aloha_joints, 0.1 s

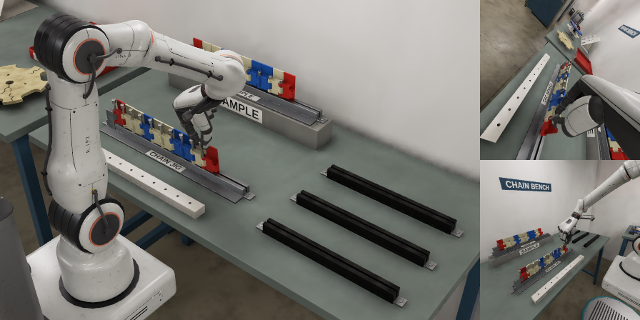R joints 3 0 125 30 63 -135, 497 110 140, 17 -2 -98, 11 99 0, 0, tips 21 52 176, 23 80 178, 9 62 91, -14 59 80, -31 59 73. Torso joints 516. Base. Camera -471 -874 1097, 60 53 -60, 65 -76 -2
[0.050, -0.006, 2.175, 0.519, 1.102, -2.356, 0.00, 0.021, 0.052, 0.176, 0.023, 0.080, 0.178, 0.009, 0.062, 0.091, -0.014, 0.059, 0.080, -0.031, 0.059, 0.073, 0.516, 0.000, 0.000, 0.000]

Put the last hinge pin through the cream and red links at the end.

[0.044, 0.007, 2.161, 0.544, 1.090, -2.367, 0.00, 0.022, 0.059, 0.174, 0.024, 0.072, 0.176, 0.009, 0.064, 0.089, -0.014, 0.060, 0.080, -0.030, 0.059, 0.073, 0.516, 0.000, 0.000, 0.001]
